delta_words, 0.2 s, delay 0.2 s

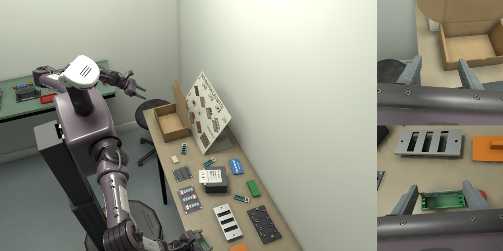R 69 1321 489, 63 64 44, 52 8 -85, 75. L -273 1187 1320, 76 64 10, 13 0 -99, 61. Base. Camera 2236, 0 75 67, 100 0 0

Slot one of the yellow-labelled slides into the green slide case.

R left 2 down 6 away 2 tipnear 4 tipright 2 close 4 L left 1 tipaway 0 B500500500
